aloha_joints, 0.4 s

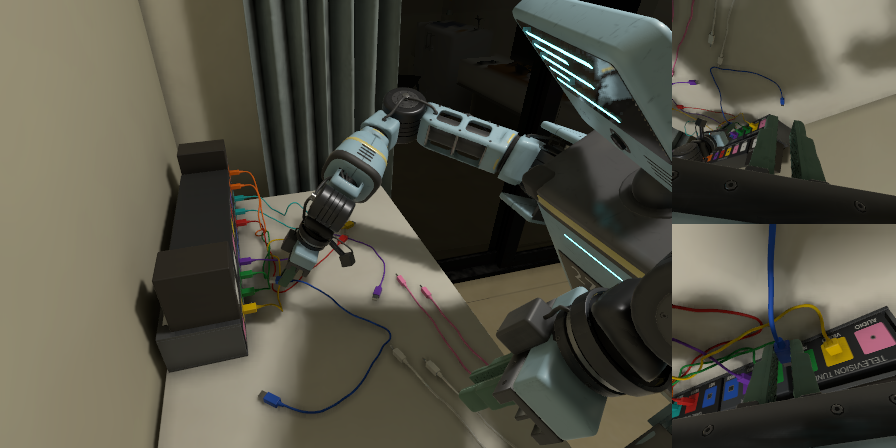R joints 143 47 -121 101 69 -64 81, 627 -315 857, 47 -17 -86, 34 94 0, 15. L joints 132 48 -61 112 -77 91 -165, 488 159 1092, 30 -41 -86, 80 60 -1, 14. Torso joints 324. Base. Camera 667 344 1433, -19 -81 -56, -97 24 -2
[2.299, 0.837, -1.071, 1.950, -1.351, 1.581, -2.873, 0.13, 2.495, 0.828, -2.118, 1.771, 1.207, -1.114, 1.406, 0.13, 0.324, 0.000, 0.000, 0.000]

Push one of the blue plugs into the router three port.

[2.299, 0.836, -1.071, 1.949, -1.351, 1.581, -2.874, 0.13, 2.492, 1.073, -2.096, 1.683, 1.317, -0.961, 0.850, 0.06, 0.324, 0.000, 0.000, 0.000]
